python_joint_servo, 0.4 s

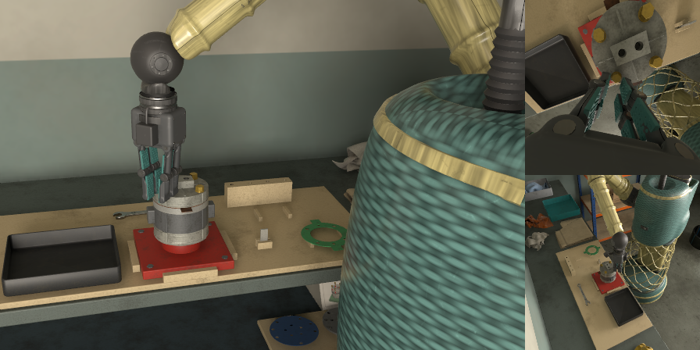R joints 140 11 45 111 136 53 130, 619 57 178, 0 1 -100, -92 -40 0, 19. Torso joints 551. Base. Camera -247 658 642, 66 -65 -38, -69 -72 3
arm.servo_j([2.443, 0.186, 0.790, 1.945, 2.373, 0.918, 2.273])
arm.gripper.move(0.019)
torso.move(0.551)
base.move(0.000, 0.000, 0.000)

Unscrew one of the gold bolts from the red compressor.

arm.servo_j([2.542, 0.048, 0.631, 1.905, 2.623, 0.818, 2.933])
arm.gripper.move(0.007)
